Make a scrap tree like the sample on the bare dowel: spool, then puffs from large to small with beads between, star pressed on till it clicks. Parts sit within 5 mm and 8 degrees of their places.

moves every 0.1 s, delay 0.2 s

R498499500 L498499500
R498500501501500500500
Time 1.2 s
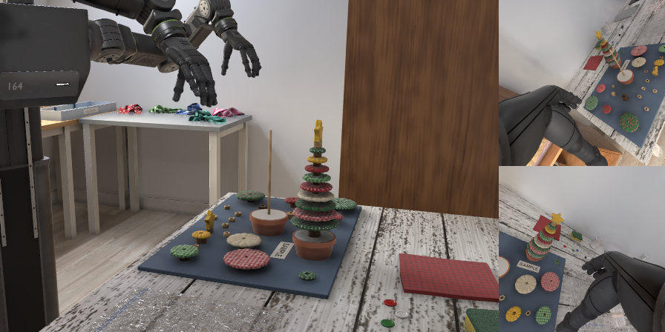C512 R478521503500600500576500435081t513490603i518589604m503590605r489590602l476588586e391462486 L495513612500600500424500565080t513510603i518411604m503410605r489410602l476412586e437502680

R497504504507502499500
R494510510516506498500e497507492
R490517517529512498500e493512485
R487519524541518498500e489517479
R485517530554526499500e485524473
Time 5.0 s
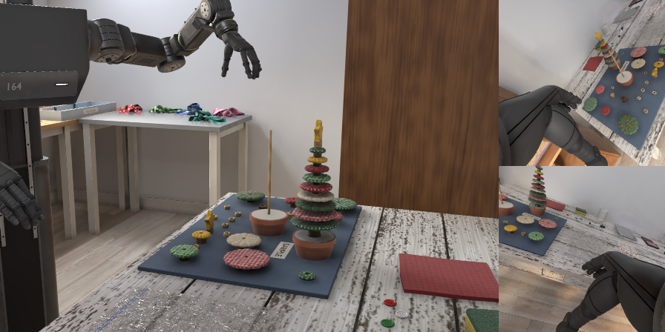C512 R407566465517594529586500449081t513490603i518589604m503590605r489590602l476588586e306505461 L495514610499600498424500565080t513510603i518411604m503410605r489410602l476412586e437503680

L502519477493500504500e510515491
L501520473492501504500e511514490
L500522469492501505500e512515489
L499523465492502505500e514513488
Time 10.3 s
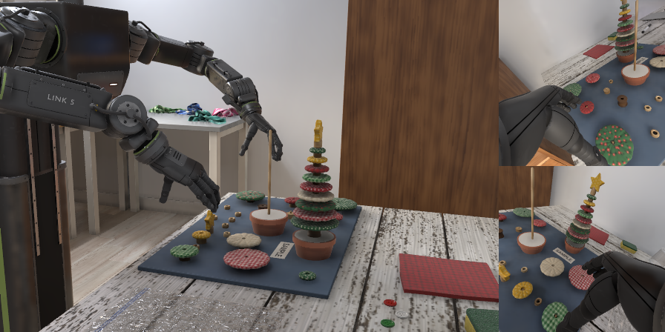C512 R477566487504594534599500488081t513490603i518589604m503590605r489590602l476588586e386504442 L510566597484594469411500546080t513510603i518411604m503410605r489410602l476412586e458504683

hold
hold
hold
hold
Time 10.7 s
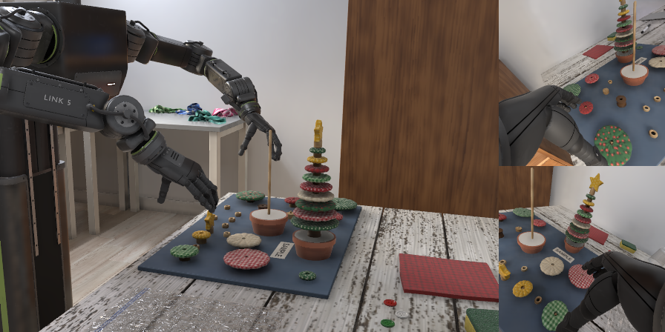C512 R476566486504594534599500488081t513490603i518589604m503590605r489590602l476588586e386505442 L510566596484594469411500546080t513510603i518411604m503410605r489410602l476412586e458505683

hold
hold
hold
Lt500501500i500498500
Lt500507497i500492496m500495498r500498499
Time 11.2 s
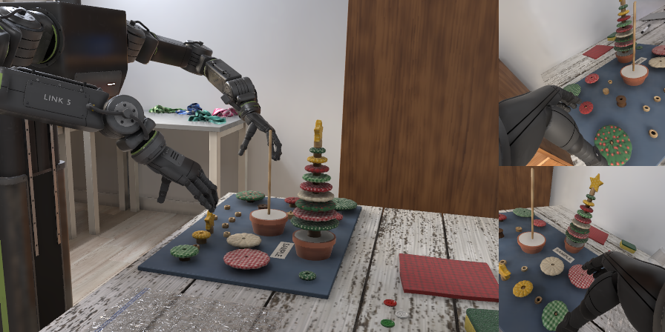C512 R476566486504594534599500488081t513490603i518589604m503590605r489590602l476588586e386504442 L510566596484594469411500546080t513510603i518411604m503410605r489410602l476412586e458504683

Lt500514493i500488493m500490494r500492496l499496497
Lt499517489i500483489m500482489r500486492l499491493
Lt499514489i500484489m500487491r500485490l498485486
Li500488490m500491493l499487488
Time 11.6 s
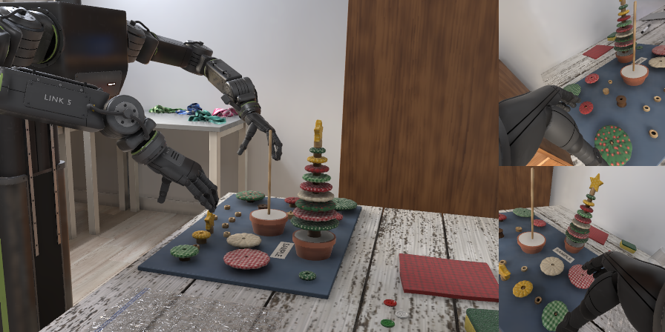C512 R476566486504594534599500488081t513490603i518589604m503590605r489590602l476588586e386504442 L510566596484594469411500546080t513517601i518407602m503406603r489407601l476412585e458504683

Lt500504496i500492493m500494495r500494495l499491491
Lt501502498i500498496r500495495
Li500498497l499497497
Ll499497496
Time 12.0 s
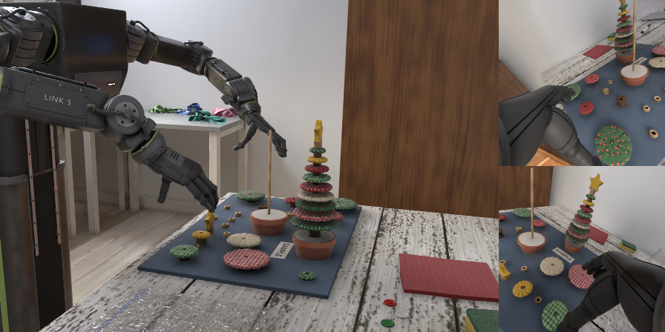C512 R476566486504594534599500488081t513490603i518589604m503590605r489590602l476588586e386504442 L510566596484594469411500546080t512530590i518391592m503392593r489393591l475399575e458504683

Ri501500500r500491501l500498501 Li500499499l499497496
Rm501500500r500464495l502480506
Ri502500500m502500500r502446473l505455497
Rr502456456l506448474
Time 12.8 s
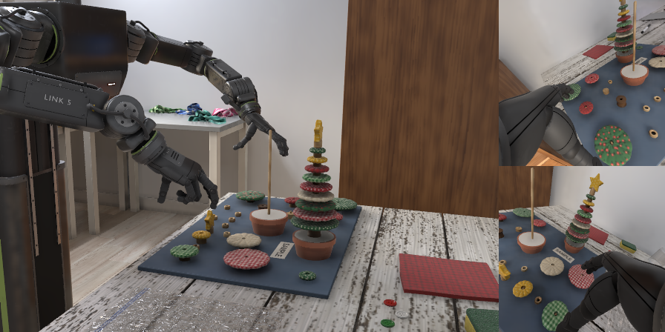C512 R476566486504594534599500488081t513490603i520589604m505590605r491534563l482532566e386504442 L510566596484594469411500546080t513531589i518390590m503389591r489389587l474396571e458504683

R503500513t500506501i500491501m500494500 L512504496t500494505i500507505m500507505r500506505l502505505
R510502532t500511501i500486501m500488500 L532511488t500489508i500511508m500511508r500511509
R517503549t500512501i500486501m500488500 L550518482t500493506i500502501m500501500r500506505
R520504556t500513500i500488500m500488500 L559521479t500487507i500507503m500503500r500504503l501502503
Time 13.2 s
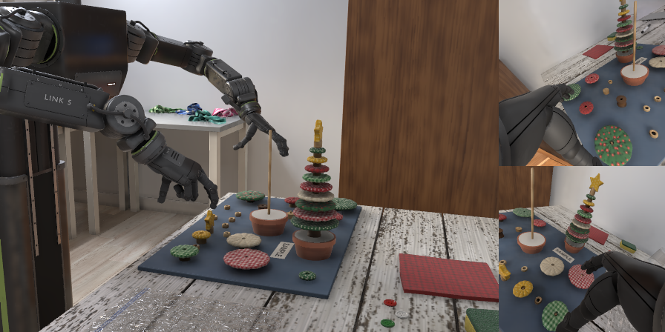C512 R476566487504594534599500488081t513491604i520586605m505588605r491534556l482533551e386505442 L511566596484594469411500546080t513531590i518391591m503391593r489390589l475397572e459505682

R520504558t500512500i500491500m500488500 L561522478t500502499i500503503m500503503r500503502
R519503558t500506500i500496500m500493500 L560521478t500503498i500502502m500503503l500502502
R518503559t500506500i500497500m500495500e549525521 L559521478t500503499i500501502m500503504r500502501l500502502
R518504558t500506500i500497500 L559521478t500498501m500501500
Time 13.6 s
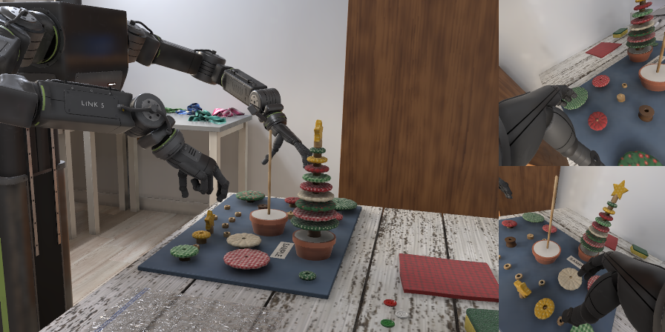C512 R482568503504594534599501488056t513504605i520571606m505575605r491534555l482533550e400513446 L527573591483594469411499546080t513519598i518399595m503396595r489397595l476401576e471512670

R520505557t501520497i499490499m500492498r500500498l501500498 L560521478t500487506i500509504m500505502
R521506556t500503500i500497500m500497500r500501500l501500500 L561521478t500499500i500501500m500501500
R524509555t500496500i500502500m500500501r500500501 L547517483t500501499
R527513552i501505500m500503501e543519541 L525511490t500505498
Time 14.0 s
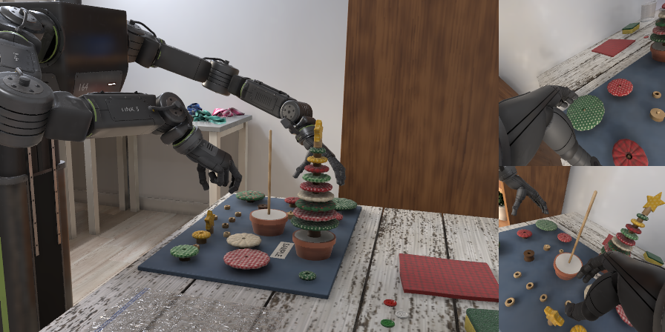C512 R489570526504594534599500488037t513516604i519564605m505567605r491534555l482533550e417522454 L552581582483594469411499546080t513519598i517402599m503400599r489400596l476403579e482519651

R530519547e539516542
R534523543 L500500500
R537527537
R540530532
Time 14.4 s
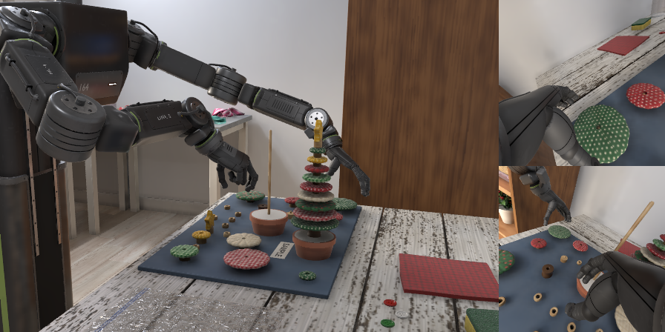C512 R499574544504594534599501488041t513512604i520566605m505566605r492534556l482533550e432530469 L564586578483594469411500546080t513520598i518401598m503401599r489400596l476403579e486523633

R531525523
R517515512
hold
hold
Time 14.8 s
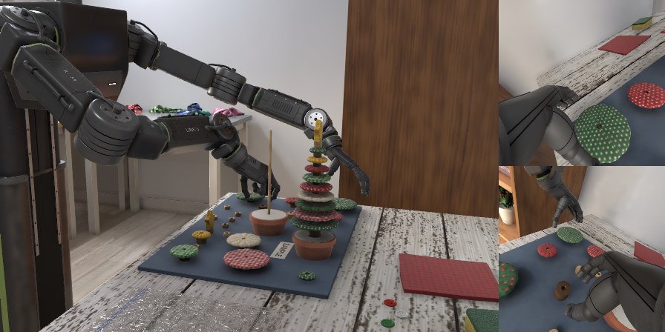C512 R510583556503594534599501488042t513512604i520566605m505567605r492534556l482533550e441535485 L564586578484594469411500546080t513520598i518401598m503401599r489400596l476403579e486523633

hold
hold
hold
hold
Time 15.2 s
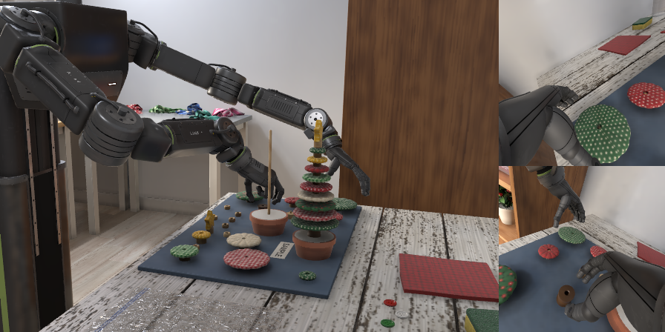C512 R513586558504594534599500488042t513512604i520566605m505567605r492534556l482533550e441535486 L564586578484594469411500546080t513520598i518401598m503401599r489400596l476403579e486523633

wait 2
R499506504
R499514508
R500517510
R500516508
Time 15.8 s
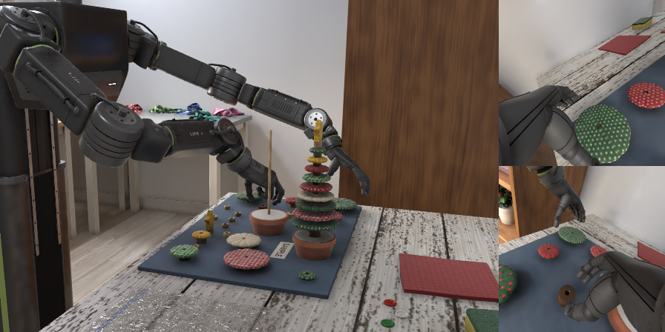C512 R513587559504594534599500488042t513512604i520566605m505567605r492534556l482533550e441536487 L564586578484594469411500546080t513520598i518401598m503401599r489400596l476403579e486523633

R500510505
R499506502t500504500i500497500m500497500
R498503500t500506500i500495500m500495500
Rm500495500e502498500
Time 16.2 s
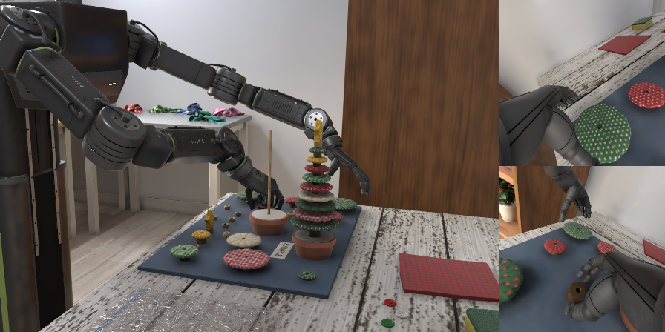C512 R514592562504594534599500488042t513512604i520566605m505567605r492534556l482533550e441538491 L564586578484594469411500546080t513520598i518401598m503401599r489400596l476403579e486523633

Rt500504500i500495500m500495500
Rt500504500i500496500m500495500
Ri500496500m500495500
Rt500504500i500496500m500495500
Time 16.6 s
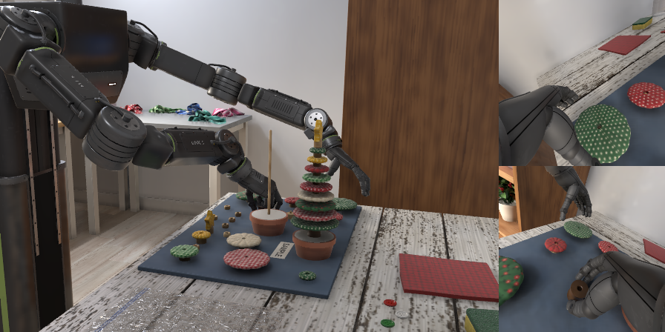C512 R513593562504594534599500488030t513518604i520560605m505561605r492534556l482533550e441538491 L564586578484594469411500546080t513520598i518401598m503401599r489400596l476403579e486523633

Rt500504500i500496500m500495500
Ri500496500m500495500
Rt499500500i500499500m500499500
R499497500t500505499i499499500m500498499r500500499
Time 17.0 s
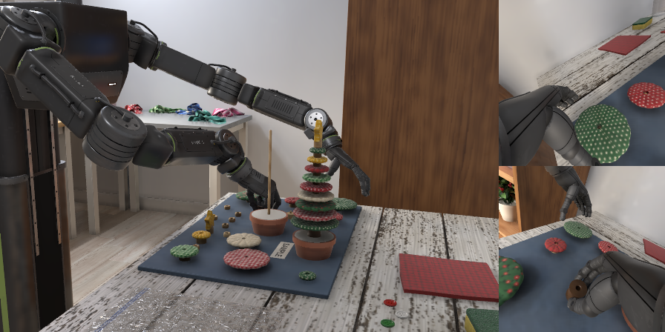C512 R513593562504594534599500488023t513521605i520556605m505556606r492534556l482533550e442538491 L564586578484594469411500546080t513520598i518401598m503401599r489400596l476403579e486523634

R499485499t501510498i499497499m500496498r500500497l500500498
R499469497500499500500
R500453494500497500500t501510498i500495499m500495498
R500444491500496500500r500500498l501500498e509472481
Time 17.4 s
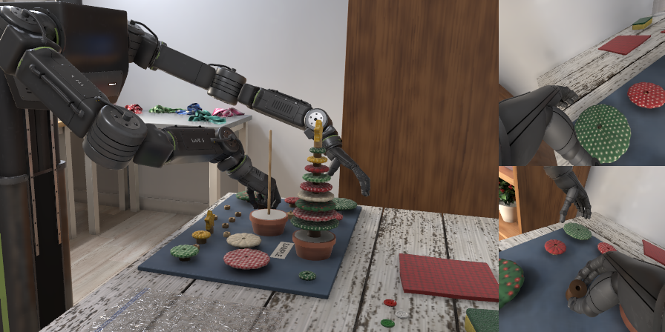C512 R513590562504594534599500488021t513522605i520556605m505555605r492534554l482533549e442538490 L564586578484594469411500546080t513520598i518401598m503401599r489400596l476403579e486523634

R500439490500495500500r500500498e509467479
R499437489500495500500r500500498l500500498e509466481
R499436489500495500500e507466482
R499436489500494501500r500500498l500500498
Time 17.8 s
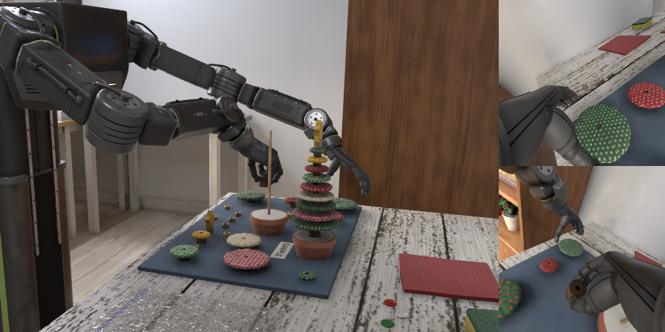C512 R514571559503594534600500492021t513522605i520556605m505555605r492533552l483533547e444529484 L564586578484594469411500546080t513520598i518401598m503401599r489400596l476403579e486523634

R500436488500494501500
R500437487501494500500
R500442478501495500500r500501498l500501498
R501449468500495500500
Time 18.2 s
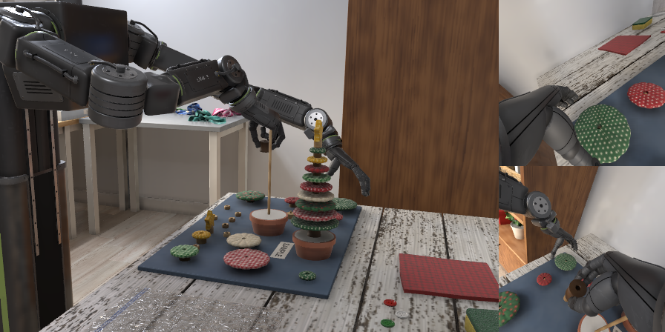C512 R514549555500594534600500499021t513522605i520556606m505555605r492533550l482533545e447518478 L564586578484594469411500546080t513520598i518401598m503401599r489400596l476403579e486523634

R502464456500496500500e486478475
R502479449500497500500
R501495453r500501499l500501500
R500505464
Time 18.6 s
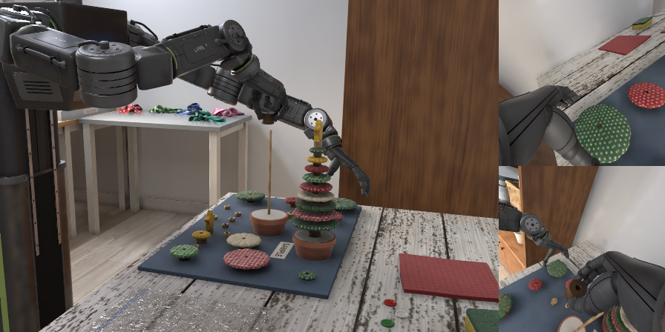C512 R515533543499594534600500504021t513522605i521556606m505554605r492534548l482534543e445508471 L564586578484594469411500546080t513520598i518401598m503401599r489400596l476403579e486523634

R500507480
hold
Rr499501499
hold
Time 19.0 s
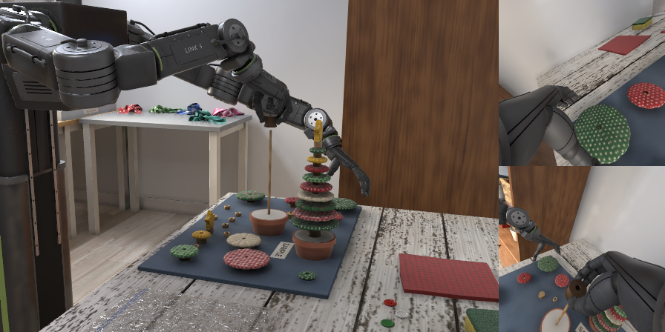C512 R516533531499594534600500505021t513522605i521556606m505554605r492535547l482535543e439508464 L564586578484594469411500546080t513520598i518401598m503401599r489400596l476403579e486523634

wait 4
R498499501
hold
hold
hold
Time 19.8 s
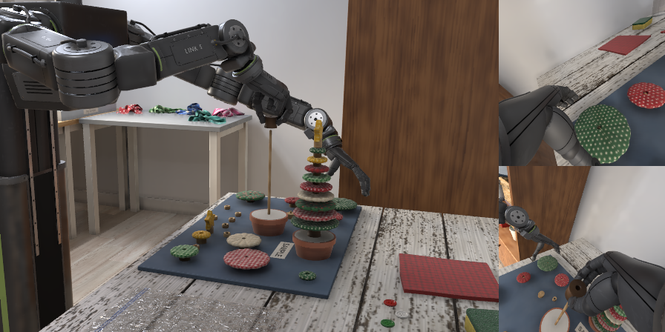C512 R516534531498594534600500505021t513522605i521556606m505554605r491536547l482535543e438508464 L564586578484594469411500546080t513520598i518401598m503401599r489400596l476403579e486523634

hold
R499501500
R500502499
R500504499
R499505500
R498506500
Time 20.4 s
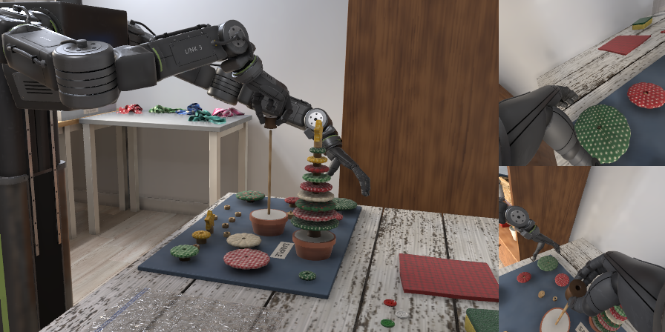C512 R516534532498594534600500505021t513522605i521556606m505554605r491536547l482535543e438508464 L564586578484594469411500546080t513520598i518401598m503401599r489400596l476403579e486523634

R498506500
R499505500
hold
hold
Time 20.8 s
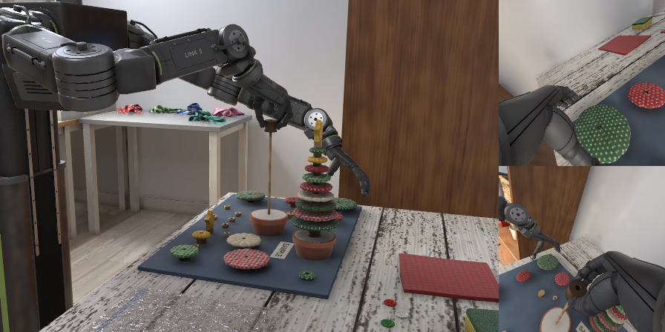C512 R516536531498594534600500505021t513522605i521556606m505554605r491536547l482535543e438509464 L564586578484594469411500546080t513520598i518401598m503401599r489400596l476403579e486523634

Ri499494498m500496499
hold
hold
R499512500t501512497m500495499 L496503497
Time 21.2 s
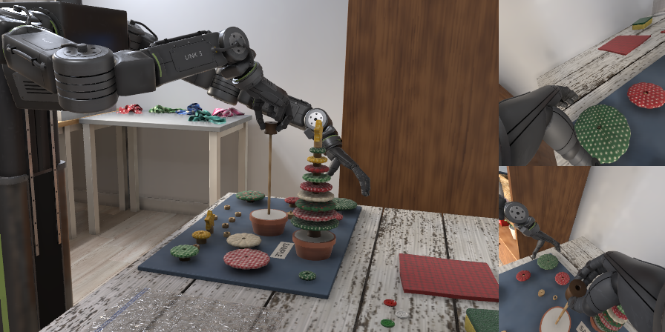C512 R516537531499594534600500505020t513522605i521555605m505554605r491536547l482535543e438509464 L564586578484594469411500546080t513520598i518401598m503401599r489400596l476403579e486523634

R499533500i498494498 L492510492
R498551500t501513496m500495498 L490515490
R498559500e494526505 L491516490
R499560500e494525506 L494512493
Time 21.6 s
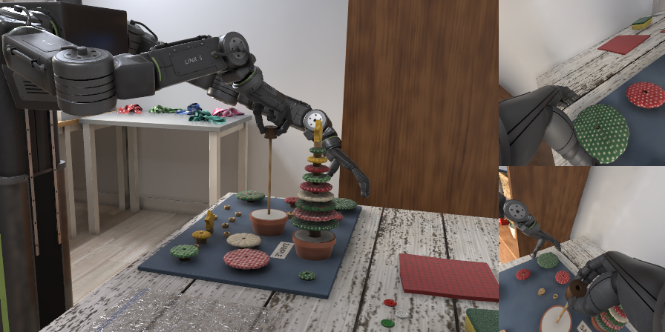C512 R516541531498594534600500505020t513522605i520555605m505554606r491536547l482535543e438512465 L563587577484594469411500546080t513520598i518401598m503401599r489400596l476403579e486524633

R499561500 L496507497i500499499
R499561500 L498504499t500495502i500503502m500504503r500504503l500505504
R498561500
R498550500 Lt500496502m500504503r500505503
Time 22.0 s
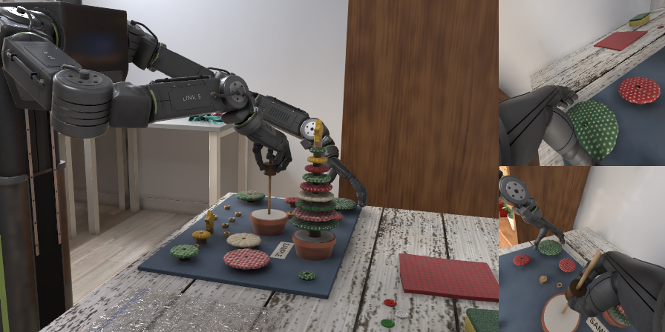C512 R516562531498594534600500505020t513522604i519555605m505554605r491536547l482535543e435521466 L562592575484594469411500546080t513520598i518401598m503401599r489400596l476403579e485527631

R498533500 L498499500i500503502m500505503r500506503l500504503
R499515500 Li500503502m500505503r500506503l500504503
R499506500t501511497 Lt500499501i500503503m500505503l500505503
Rt501505499i500497499m500497499 Lt500498502i500504503m500506502r500504501l500505503
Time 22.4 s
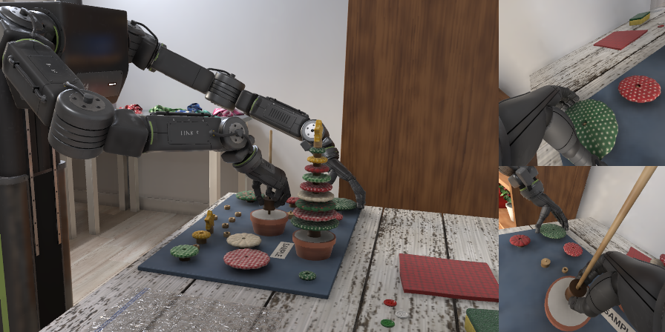C512 R516581531498594534600500505020t513522604i519556605m506554605r491536547l482535543e433529470 L562593574484594469411500546080t513516600i517404600m503405603r489405600l476408583e485527630

Rt500499500i500501500m500501500 Lt500497502i500506503m500501500r500504501
R499500500 Lt500495503i500507503m500501500r500505500l500501501
Rt500499500i500502500m500502500 L498499500t500497501i500503501m500501500r500504500l500501501
Rt500498500i500502500m500502500 Lt500492503i500504502m500504501r500503500l500502501
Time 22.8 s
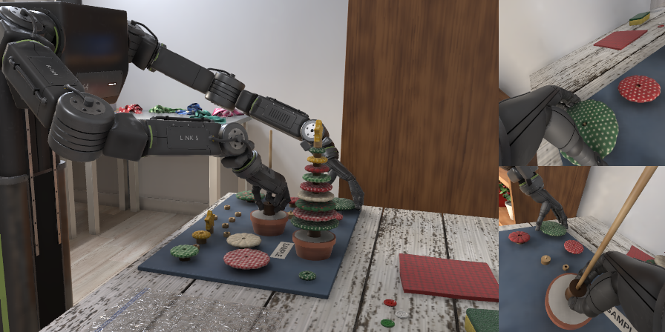C512 R516583531498594534600500505021t513521604i520556605m506555605r491536547l482535543e433530470 L562593574484594469411500546080t513515602i517408603m503409605r490411602l476414587e485527630

Rt500497500i500503500m500504500 Lt500487504i500506502m500505501
Rt500493500i500506500m500508500r500500501l500500502 Lt500485504i500507502m500505501
Rt500495500r500498505l500498504 Lm500505501
Rr500499504l500499503 Li499508503m500506501r500503501
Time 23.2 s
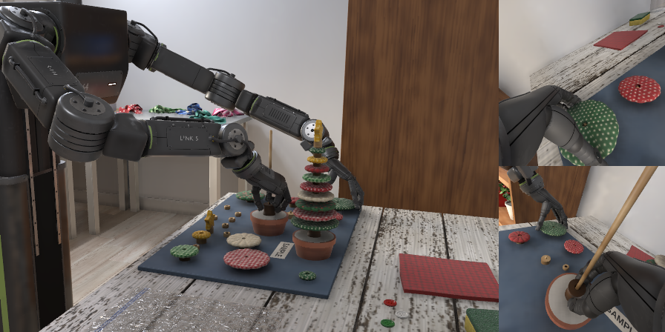C512 R516583531499594534600500505026t513519604i520559605m506557605r491536547l482535543e433530471 L562593575484594469411500546080t513514602i518409603m503410605r490415602l476416588e485527630

Rr500499506l501498504
R497493486t500499500i500501500l501499503 L496487498
R495485468t500502500i500499500m500498500r500499504l501499503 L492472495e505483519
R490483463498495499500t500505500i500496500m500495500 L486455489e507472527
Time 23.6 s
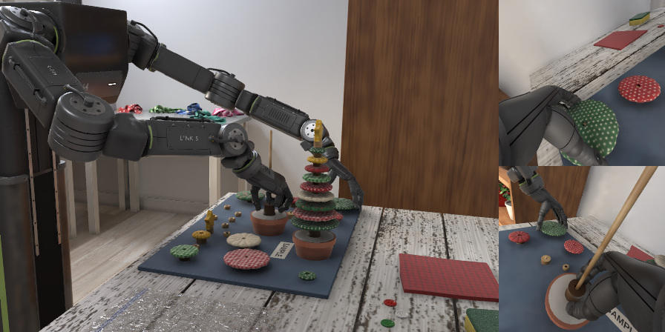C512 R516583531498594534600500505037t513515604i520564605m506564605r491534551l481534547e433530471 L562593575484594469411500546080t513513602i517409603m503410605r489416602l476416588e485527630

R485488472496489498500m500495500 L479446483
R480497485493483497500t500504500i500496500m500496500 L474443479i500507502r501501500
R477502493492481497500i500499500m500498499 L472443478
R474504497492480497500t500499500m500499500e490490488 L473442478500500501500
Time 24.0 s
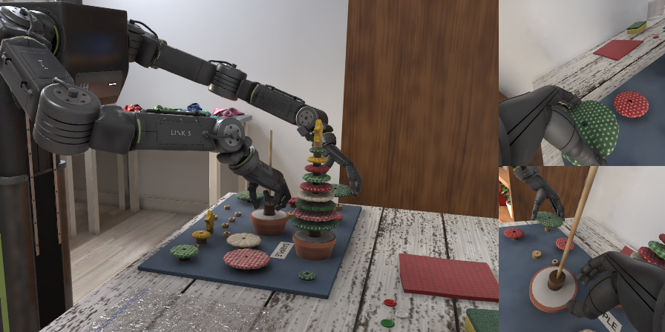C512 R514578521498595532599499510030t513518604i520561605m506560605r491533555l482533550e429525464 L558581571485594469411501546080t513513602i517410604m503410605r489416603l476416588e486519639

R473505497492480496500t500501500m500499500e490490488 L473442478
R473506498492480496500t500505499i500497499m500497499r500501499 L473441478
R474507499492481497500t500501500i500498500m500499500r500501500 L472442477
R476513503494484498500t500503500m500498500 L471444476e505476496
